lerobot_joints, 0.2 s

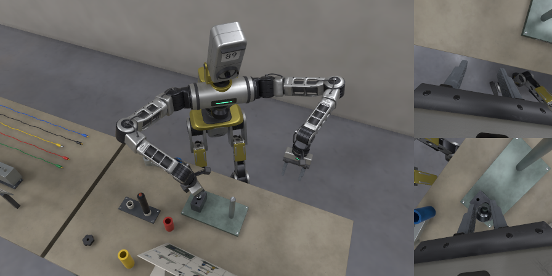R joints 109 48 -113 98 -60 72 -70, 437 -172 150, -12 31 -94, 93 37 0, 29. L joints 123 62 -122 115 -83 62 18, 452 237 173, 29 -19 -94, -54 -84 0, 62. Torso joints 377. Base. Camera 1097 -229 1367, -61 9 -79, 17 99 -2
{"right_j1.pos": 109.1, "right_j2.pos": 48.0, "right_j3.pos": -113.0, "right_j4.pos": 98.4, "right_j5.pos": -59.9, "right_j6.pos": 72.1, "right_j7.pos": -69.6, "right_grip.pos": 26, "left_j1.pos": 122.6, "left_j2.pos": 61.5, "left_j3.pos": -121.7, "left_j4.pos": 115.0, "left_j5.pos": -83.3, "left_j6.pos": 62.4, "left_j7.pos": 17.5, "left_grip.pos": 56, "t1.pos": 376.9, "forward.pos": 0.0, "left.pos": 0.0, "turn_left.pos": 0.0}

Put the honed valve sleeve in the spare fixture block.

{"right_j1.pos": 108.3, "right_j2.pos": 48.2, "right_j3.pos": -113.3, "right_j4.pos": 98.6, "right_j5.pos": -60.5, "right_j6.pos": 71.3, "right_j7.pos": -69.8, "right_grip.pos": 0, "left_j1.pos": 122.6, "left_j2.pos": 61.5, "left_j3.pos": -121.7, "left_j4.pos": 115.0, "left_j5.pos": -83.3, "left_j6.pos": 62.4, "left_j7.pos": 17.6, "left_grip.pos": 56, "t1.pos": 376.9, "forward.pos": 0.0, "left.pos": 0.0, "turn_left.pos": 0.0}
